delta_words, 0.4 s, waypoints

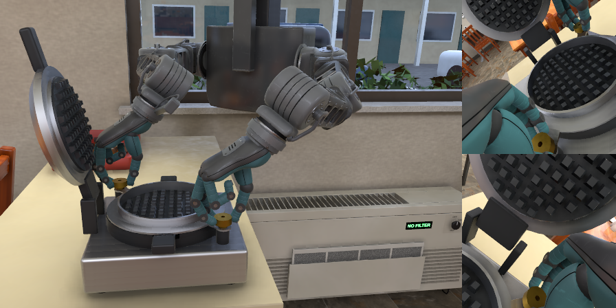R -216 295 771, 0 100 -1, -98 0 -22, 21, tips 15 27 124, 24 64 125, 6 64 125, -10 42 56. L -7 294 615, 0 100 0, 100 0 9, 22, tips 17 -29 124, 24 -65 125, 6 -65 125, -10 -43 55. Base. Camera 1261, 1 29 96, 100 -2 0

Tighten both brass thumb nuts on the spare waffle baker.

R left 1 tipaway 0 close 15t502523493i498488496m499491496r500500500 L left 1 tipaway 0 close 15t497477492i498509497m500510496r500501500 B500500500
